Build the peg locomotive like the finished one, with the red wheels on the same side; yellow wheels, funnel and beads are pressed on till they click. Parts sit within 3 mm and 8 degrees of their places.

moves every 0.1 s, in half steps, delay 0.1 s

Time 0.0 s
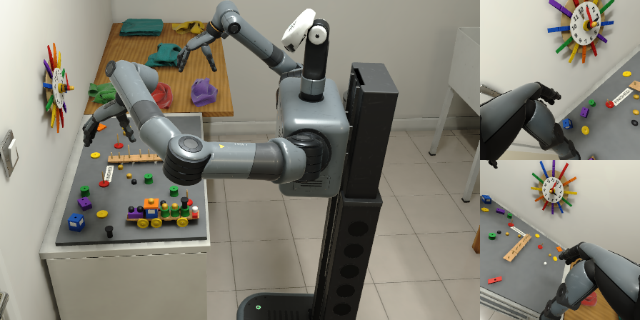C533 R469693683501600500400501501096t517487622i529606624m506607625r482607621e560703692 L415698570500600500600500499096t517513622i529394623m506393625r482393621e477660488

hold
B499500497
B498500491
B496500481
B494500470
R503500503 L503498503 B492500461
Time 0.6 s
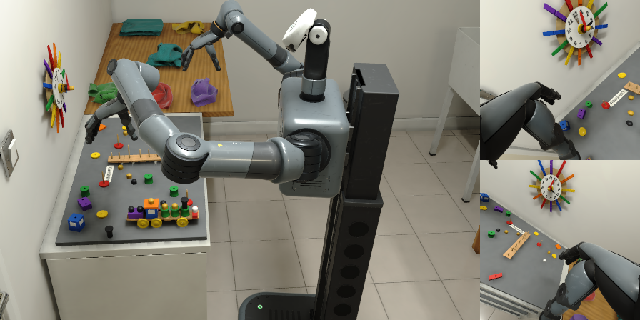C533 R476693688501600500400501505096t517487622i529606623m506607625r482607621e568703692 L417698577501600500600499494096t517513622i529394623m506393625r482393621e475660493

R506500503 B490500453
L503498503 B489501446
R503498500 L501500501 B487501439
B486501434
B485501429
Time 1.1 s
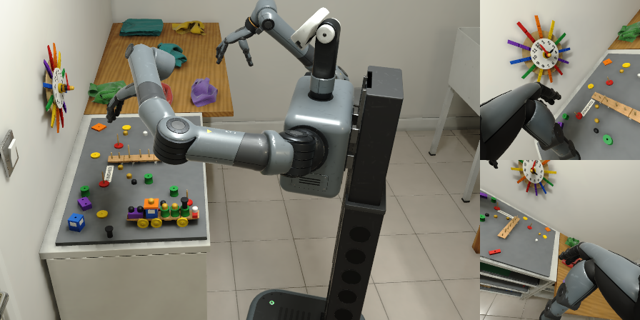C533 R510693704501600500404501526096t517487622i529606623m506607625r482607621e601703688 L429698608501600500596499473096t517513622i529394623m506393625r482393621e468660514

R503500500 L503498500 B484501425
B483501422
B482501420
B482501418
B483502418
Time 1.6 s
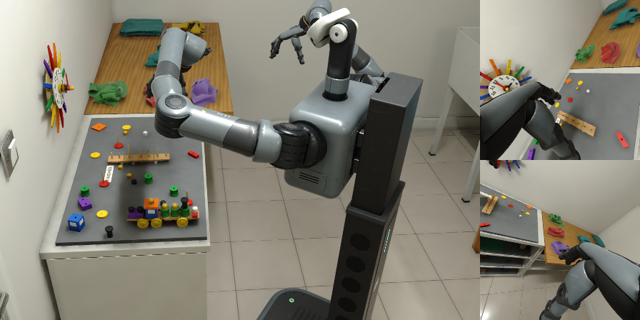C533 R568693713501600499417501556096t517487622i529606623m506607625r482607621e644703672 L460698649500600500583500444096t517513622i529394623m506393625r482393621e466660544

B484502420
B484502424
B484501429
B485501434
B487501439
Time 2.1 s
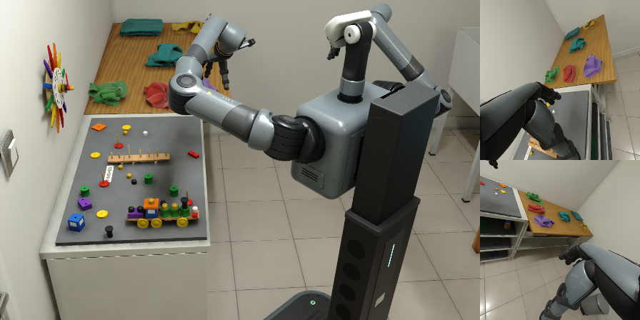C533 R612693707500600499434501575096t517487622i529606623m506607625r482607621e678703644 L491698672500600500566500425096t517513622i529394623m506393625r482393621e471660572

B488501444
B489501452
R497500500 L497500500 B491501460
B494501469
R494498500 L496500499 B496501478
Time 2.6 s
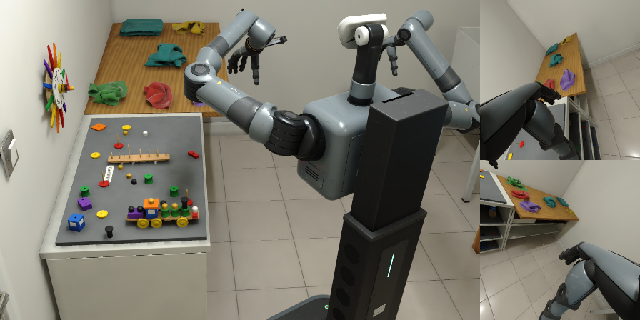C533 R641693696500600499448501585096t517487622i529606623m506607625r482607621e695703623 L516698683500600500552500414096t517513622i529394623m506393625r482393621e479660588

B497501487
L494502500 B500501494
B509500494
R499500501 B522500486
B535500475
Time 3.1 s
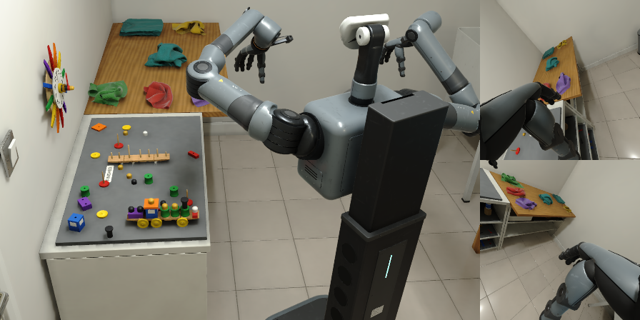C533 R644692698500600500452500588096t517487622i529606623m506607625r482607621e696703623 L518697690500600500548500412096t517513622i529394623m506393625r482393621e478660595

L497508511 B546499466
R500504508 L502506510 B554498459
R503502503 B559497457
B561497457
B560497460
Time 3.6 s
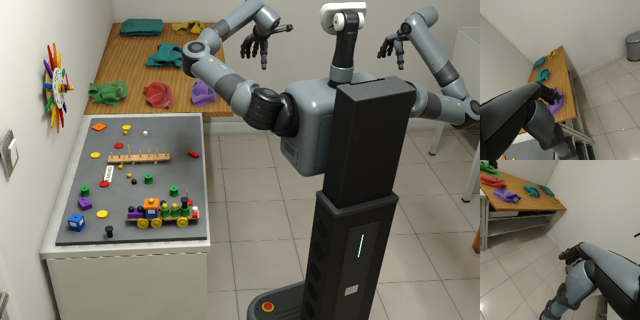C533 R650693716500600499464501593096t517487622i529606623m506607625r482607621e692703635 L525698725500600500536500407096t517513622i529394623m506393625r482393621e472660637

B555498463
B547498469
B537498475
B525499484
R498496493 L500494492 B512499495
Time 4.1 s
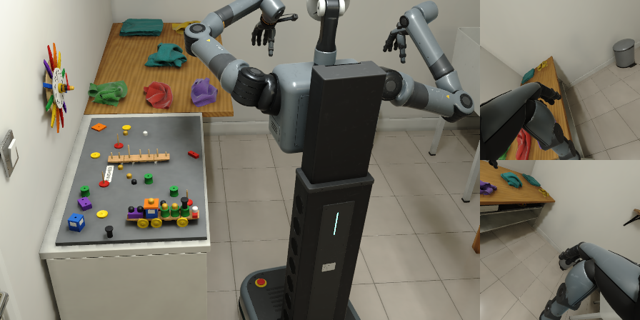C533 R658693730500600499474501597096t517487622i529606623m506607625r482607621e690703644 L534699753500600499525499403096t517513622i529394623m506393625r482393621e472660671

B502499504
R498496493 B500499512
B501499521
R499500504 L497502503 B502499530
R496502507 L496504504 B503499538
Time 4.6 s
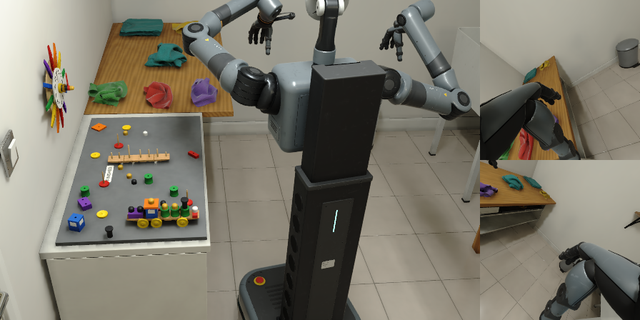C533 R649693737500600499468501595096t517487622i529606623m506607625r482607621e687703651 L524698750500600500532500405096t517513622i529394623m506393625r482393621e468660666

B504499545
B505499552
R497498497 B505500558
L499500499 B506500564
B506500569
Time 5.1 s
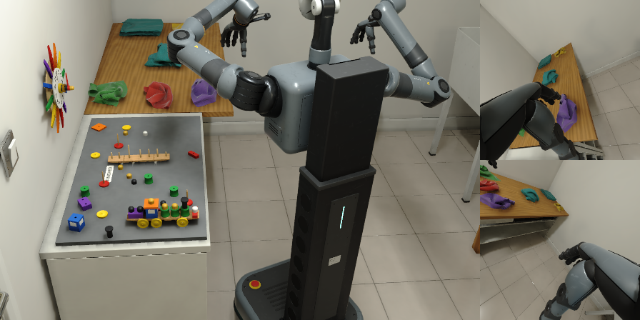C533 R618693752500600499449501586096t517487622i529606623m506607625r482607621e675703676 L493698739500600500551500414096t517513622i529394623m506393625r482393621e457660647

L497500500 B507500574
B507500579
R499498499 B507500582
B507500584
B508500584
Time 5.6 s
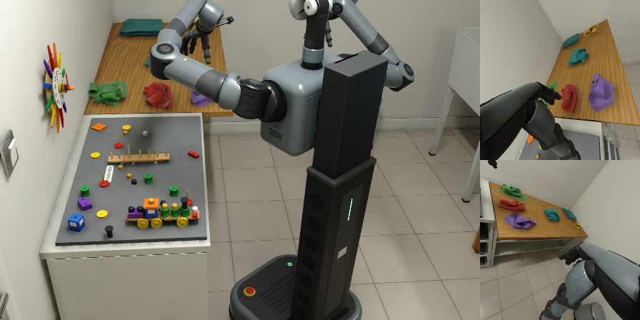C533 R576693762501600499428501569096t517487622i529606623m506607625r482607621e649703706 L459698717500600500572500431096t517513622i529394623m506393625r482393621e448660615

B508500584
B507500583
B507500581
B507500578
B507500574
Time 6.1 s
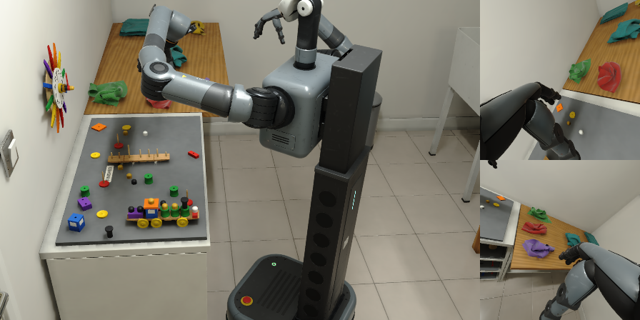C533 R523693759501600500409501542096t517487622i529606623m506607625r482607621e613703728 L427698677501600500591500458096t517513622i529394623m506393625r482393621e450660581

B506500570
B506500564
B506500557
R503500500 B505500550
L501500501 B504500544
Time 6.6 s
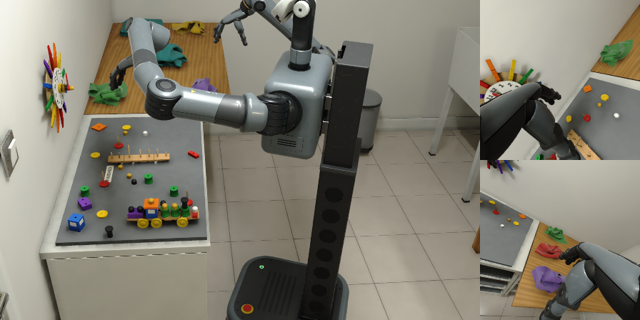C533 R489693747501600500402501521096t517487622i529606623m506607625r482607621e583703737 L414698647501600500598499479096t517513622i529394623m506393625r482393621e458660556

B503499536
B503499526
L501498501 B502499517
R503500503 L501500504 B501499509
L501500504
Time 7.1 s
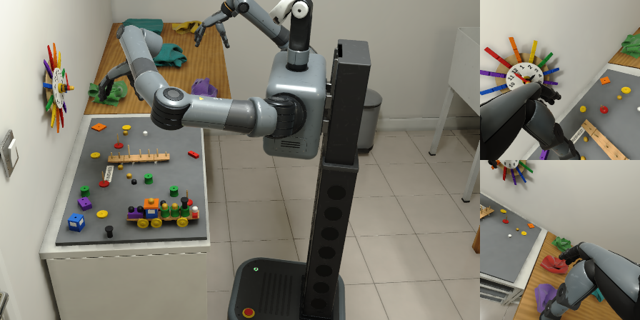C533 R479693741501600500401501513096t517487622i529606623m506607625r482607621e570703739 L411698635501600500599499486096t517513622i529394623m506393625r482393621e462660547

hold
hold
hold
hold
B500500500
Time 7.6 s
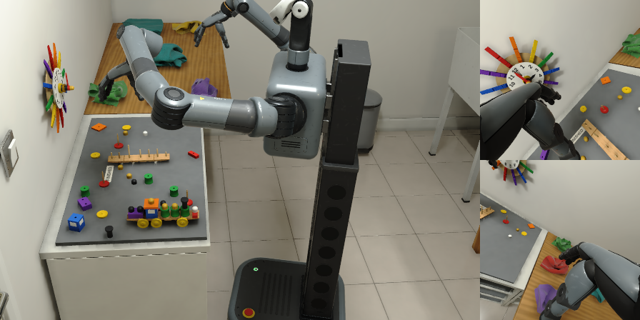C533 R479693742501600500401501513096t517487622i529606623m506607625r482607621e571703739 L411698636500600500599500486096t517513622i529394623m506393625r482393621e462660547

Lm500507500r500502500
Lm500533495r502520501
Lm500555474r504551488
Li500501500m500551458r505562459
Lm500528461r503543450
Lm500509478
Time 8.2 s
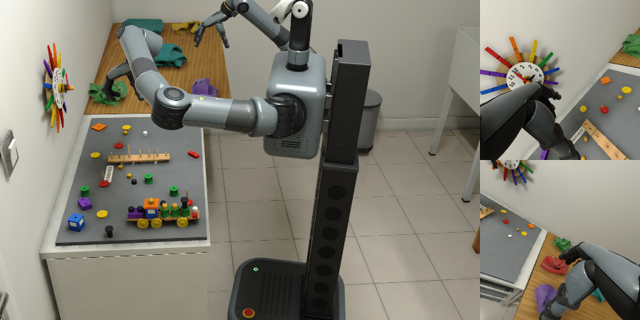C533 R479693742501600500401501513096t517487622i529606623m506607625r482607621e570703739 L411698636500600500599500486073t517513622i529395624m506452592r487454596e462660547

Lr500502485
Lm500501495r500501494
L500504497t500497501i499508502r500499495
L494520489500494500500t500492502i499513502m500500497
L488540475500488500500t500489501i499515498
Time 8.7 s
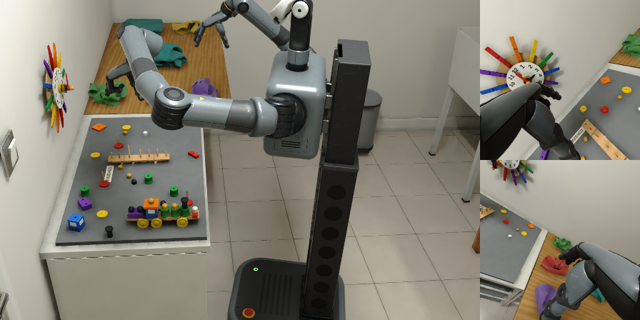C533 R479693742501600500401501513096t517487622i529606623m506607625r482607621e570703739 L411699635500600500599500487068t517512622i529399625m506456576r487460568e462661547

L481564462500484500500t500490501i499511495
L477580452500480500500t500490498i499510489
L475586448500478500500t500489492i499510487
L475588448500478500500t500488486i500504493
L475588448500476500500t500490488i500501498
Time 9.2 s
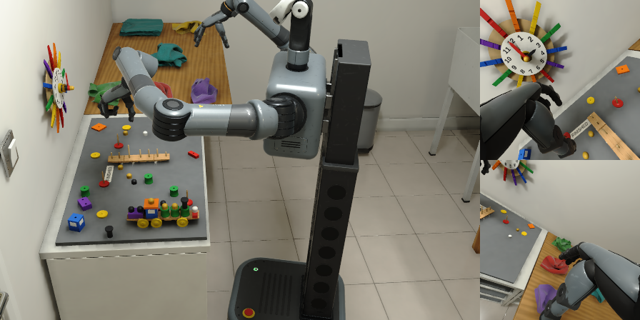C533 R479693741501600500401501513096t517487622i529606623m506607625r482607621e570703739 L405718624501600500600499505038t517493619i527421612m506456575r487459567e463668541

L475588448500476500500t500491500i499508497m500500498r500500499
L474588447500478500500t500501501i500502497m500501500r500501500
L475586448499478501500t500498499i500502500m500501500
L477584449499478501500t500501494i500496499m500500501
L478578454500478500500i500498499
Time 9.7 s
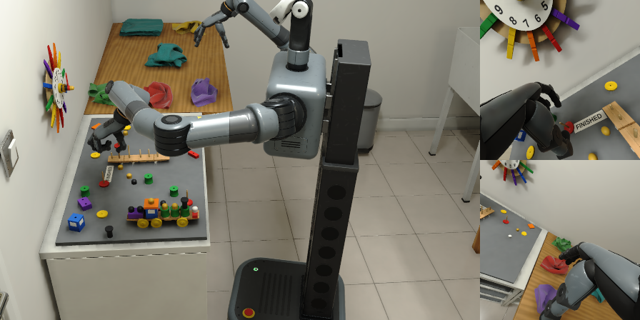C533 R479693741501600500401501513096t517487622i529606623m506607625r482607621e570703739 L399743609501600500597500526028t517485612i527424610m506457575r487460567e464678538

L481560465501484501500
L488540478501490501500
L496520487500494500500
hold
hold
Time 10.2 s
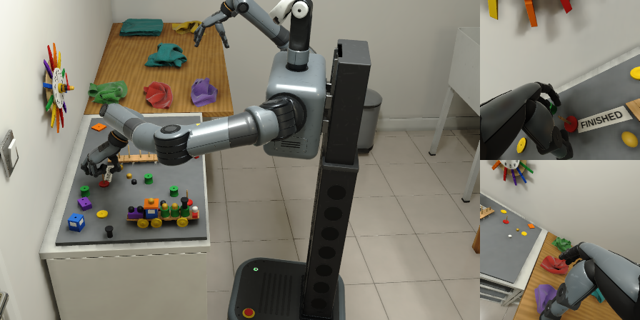C533 R479693742501600500401501513096t517487622i529606623m506607625r482607621e570703739 L395755602500600500593499537030t517485608i527422609m506456575r487460567e464682537

hold
hold
L501524501t500498499i500503500
L503546503499502501500t500496499i500505500
L503548503t500495499
L500534500t500495500i500505500
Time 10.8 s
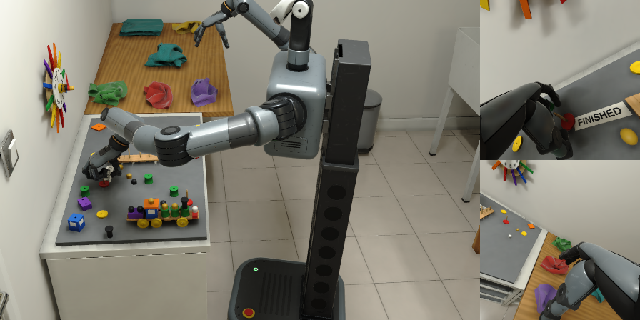C533 R479693742501600500401501513096t517487622i529606623m506607625r482607621e570703739 L396762602500600499593500536025t517482607i526426609m506456575r487460567e464685539

L501522499i500505500
L501512499t500497500i500505500
Li500505500
Lt500498500i500505500
Lt500501500i500501500
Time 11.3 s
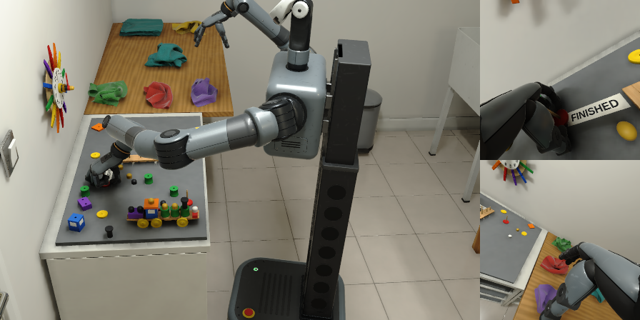C533 R479693742501600500401501513096t517487622i529606623m506607625r482607621e570703739 L396765602500600499593500536017t517478608i526433609m506456575r487460567e464686540

L500496500t501497499i500504498m500500498r500499498
L500478500t501492498i500507497m500500497r500500497
L500452500t501491498i500508497m500500497r500500497
L501426501t500491498i499509497m500500497r500500497
L503412506t501490497i499510496m500500497r500500497
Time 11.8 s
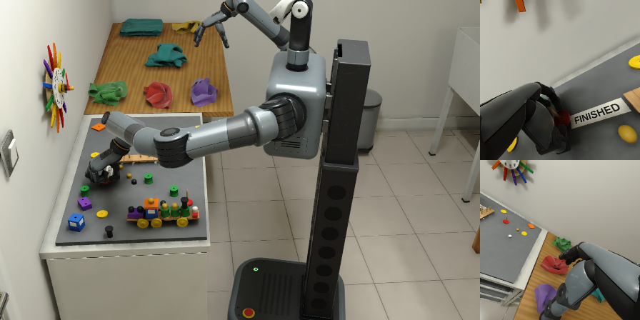C533 R479693742501600500401501513096t517487622i529606623m506607625r482607621e570703739 L396758602500600500593500536016t517477608i526434609m506456572r487460564e464682538

L513416527499508499500t501489497i499511496m500500497r500500497
L526432551499516499500t502489496m500500497r500500497
L535462573500522500500
L541490587500528500500m500500497r500499497e489506531
L544504593500530500500
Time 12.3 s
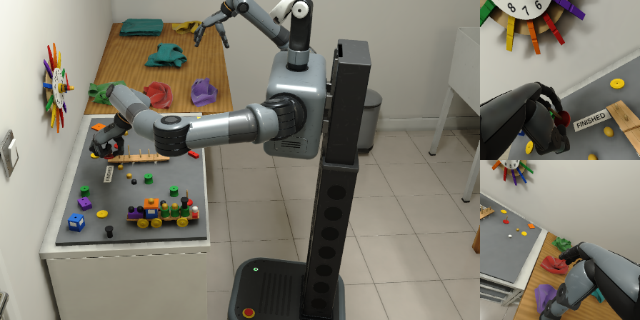C533 R479693742501600500401501513096t517487622i529606623m506607625r482607621e570703739 L403741618500600499598500520015t516476608i526434610m506456567r487460559e462676542

L545506591500528500500i499511494m500500497
L545506591500528500500r500499499
L545506591500530500500
L545506591501530499500m500499499r500499499
L545506591501528499500
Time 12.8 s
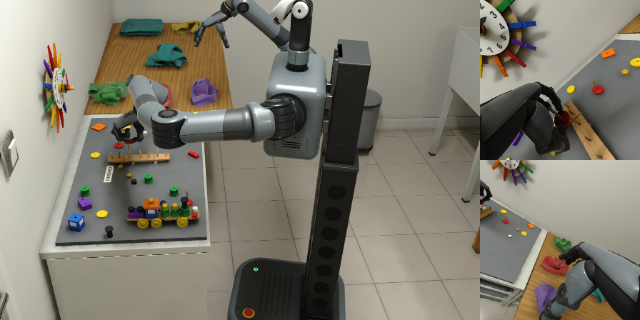C533 R479693742501600500401501513096t517487622i529606623m506607625r482607621e570703739 L415743643500600499600500493015t516476608i526434610m506456564r487458557e459678555

L545508591500528500500
L542512589500528500500
L535528573500524500500
L528546555503518500500
L515560531503510500500e507540524
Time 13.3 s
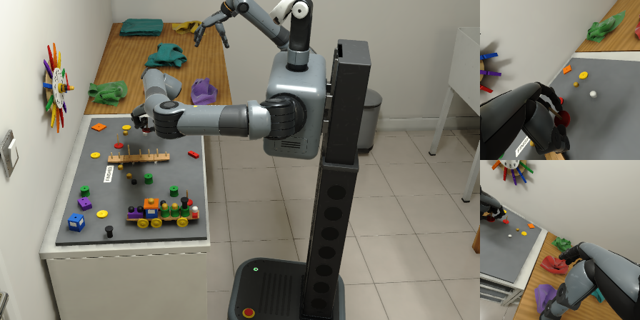C533 R479693742501600500401501513096t517487622i529606623m506607625r482607621e570703739 L425749665500600499595500470016t516476608i526434610m506455564r486458556e459682570

L507566513
L503558503
L500542500
L499520499
L500506500
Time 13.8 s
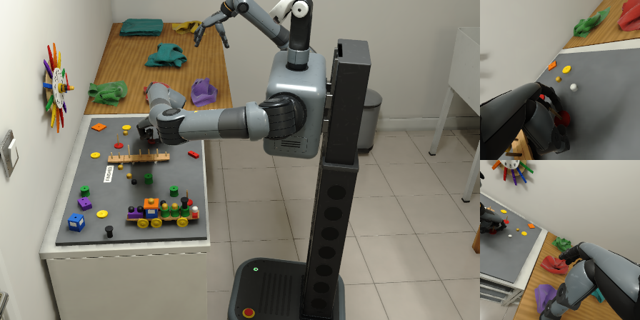C533 R479693742501600500401501513096t517487622i529606623m506607625r482607621e571703738 L426762667500600499595500469016t516476608i526434610m506455564r486458556e461689573

hold
hold
L499502499513502493500
L494502497522502486500
L494504497515500490500
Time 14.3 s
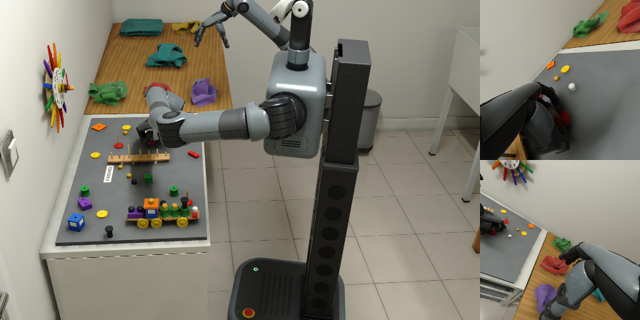C533 R479693742501600500401501513096t517487622i529606623m506607625r482607621e571703738 L425763667506599509595497468016t516476608i526434610m506455564r486458556e461691569

L499506499
L500504500
L500504500
hold
L500502500501500499500
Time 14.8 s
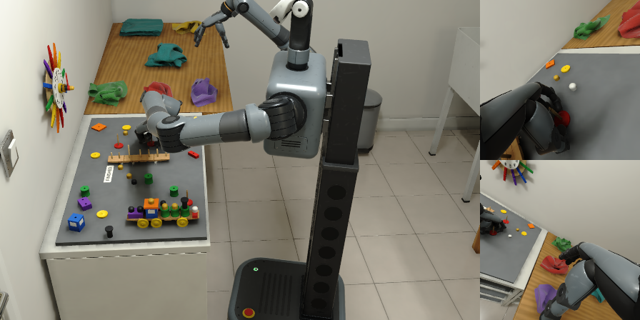C533 R479693742501600500401501513096t517487622i529606623m506607625r482607621e571703738 L425764667506599510595497468016t516476608i526434610m506455564r486458556e461692568

L500500500
hold
hold
Rm500493500r500499500 Lt503489496r500499500
Rm500467495r502480501
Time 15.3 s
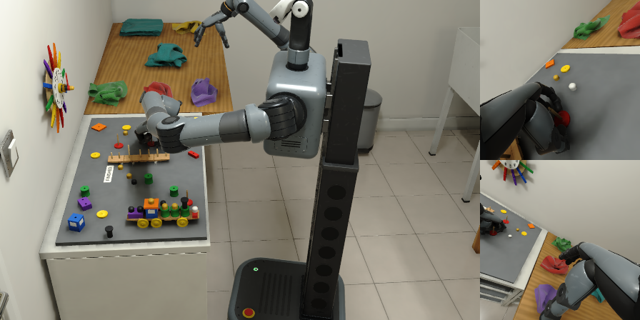C533 R479693742501600500401501513096t517487622i529606623m506605625r482607621e571703738 L425764667507599511595497468016t516476608i526434610m506455564r486457556e461692568

Rm500445474r504448488
Ri500499500m500449458r505438458
Rm500471461r503458448
Rr501485461
Rm500497492
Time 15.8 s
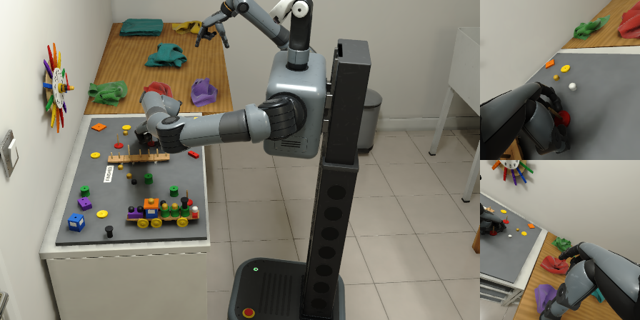C533 R479693742501600500401501513071t517487622i529605624m506544580r487540570e571703738 L425764667507599511595497468016t517476609i526434610m506455564r486457556e461692568

Rm500500494r500500494
R497502497t500503501i499492502m500500496 Lt502492497i499509496
R486510486t500508502i499487502 Lt501497499i500503499
R471520472500498500500t500511501i499485498 Lt500501500i500499500
R454532458500496500500t500510501i499489495 Lt500502500i500498500
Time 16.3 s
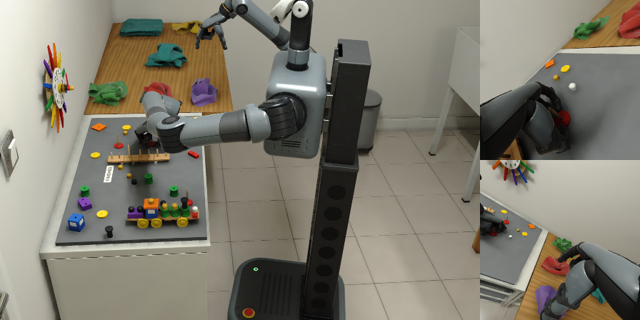C533 R476695739501600500401501513057t517494624i528592625m506544575r487540567e570702739 L425764667507599511595497468016t517476609i526434610m506455564r486457556e461692568

R441542448500496500500t500510497i499490489 Lt500503500i500497500
R436546443500496500500t500511492i499490487 Lt500505500i501494500m500501503r500501503
R434548439499496501500t500513486i500496493 L500496500t500509501i501490499m500501507r500502506
R434548439499496501500t500510488i500498496 L500476500t500506499m500501507r500503507
R434548439500496503500t500509500i499492497m500500498r500500499 L501452496500498500500t500503499m500500506r500502506
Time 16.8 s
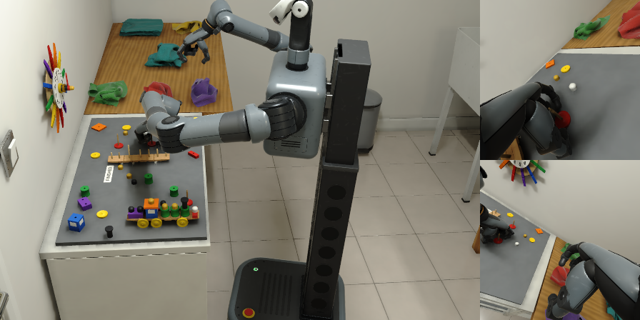C533 R457709721502600500400502508031t517514611i527579611m506544575r487540566e563695742 L425761667507599511595497468029t517485608i527423609m506456571r487460563e461691568

R434546439500496503500t500498500i500498497m500500499r500500501 L511434477499490501500m500500505r500501504
R436546440499496501500t500503499i500497500r500500499 L522432454497480500500r500500503
R434546441499496501500t500499495i500504500m500500501r500500501e432480507 L532454436497472500500
R434548441t500500496e425510500 L536484423496466499500
R433548443499498501500e418538490 L537500419496462499500
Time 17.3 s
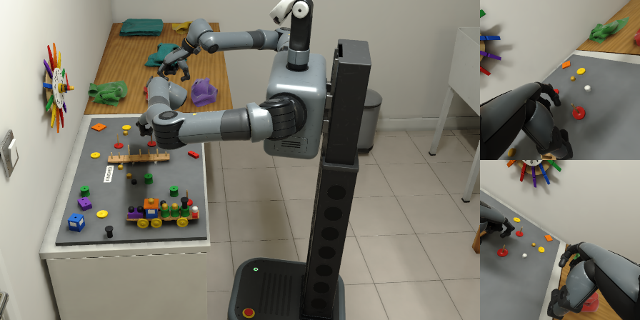C533 R440722705502600500400502505029t517515609i527578609m506544575r487540567e546689744 L433749652504599510600497491030t517485608i527422609m506456575r487460566e460684558

R431546441499496501500 L539504420496462499500
R433548440500494503500 L540504419496462499500
R434548439 L540504416494462497500
R434546439499496501500 L539506417494464497500
R431546439499496501500 L540506419496464499500e511510463
